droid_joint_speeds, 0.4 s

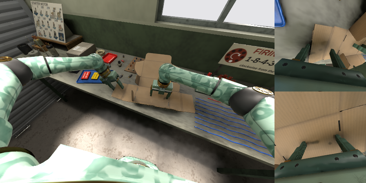R joints 82 14 -91 75 103 -96 93, 535 -49 15, 4 0 -100, -1 -100 0, 96. L joints 89 50 -101 85 128 -67 44, 527 236 34, 0 -43 -90, 0 -90 43, 66. Torso joints 301. Base. Camera 153 16 511, 61 13 -78, 22 -98 0

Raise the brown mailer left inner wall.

[0.00, 0.00, 0.00, 0.00, 0.00, 0.00, 0.00, 0.13, 0.10, -0.05, -0.01, 0.12, -0.02, 0.00, 0.18, 0.40, 0.000, 0.000, 0.000, 0.000]
